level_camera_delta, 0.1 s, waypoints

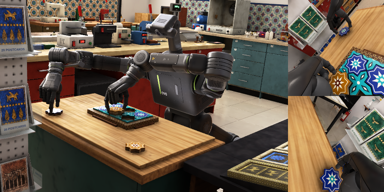R -338 448 1411, 0 100 0, -8 0 -100, 43, tips 15 7 124, 15 86 125, 6 44 74, -10 40 66, -21 39 59. L -84 430 1395, 0 100 0, 92 0 39, 33, tips 14 -14 124, 15 -78 126, 6 -45 63, -10 -42 56, -22 -42 51. Base. Camera 489, 2 26 97, 100 -7 0

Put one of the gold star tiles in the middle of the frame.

R500509500499501501494t500504500i500495500m500501499r500500499l500500500 L500505500500500499485t500499500i500501500m500500500r500500500l501501500 B500500500
